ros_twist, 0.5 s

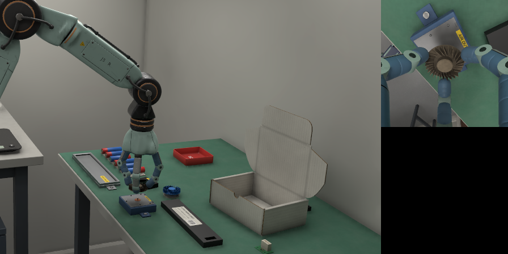R 373 -183 67, -1 1 -100, 17 -98 -1, 44, tips 0 -30 146, 27 15 146, -26 15 146. Base. Camera -679 -1294 683, 71 64 -29, 68 -73 7

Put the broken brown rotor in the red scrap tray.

twist: {linear: {x: 0.069, y: 0.029, z: 0.022}, angular: {x: -0.01, y: -0.04, z: 0.03}}
gripper: {position: 0.030}
thumb: {thumb_x: 0.000, thumb_y: 0.000, thumb_z: 0.000}
index: {index_x: 0.000, index_y: 0.000, index_z: 0.000}
middle: {middle_x: 0.000, middle_y: 0.000, middle_z: 0.000}
cmd_vel: {linear: {x: 0.000, y: 0.000}, angular: {z: 0.000}}
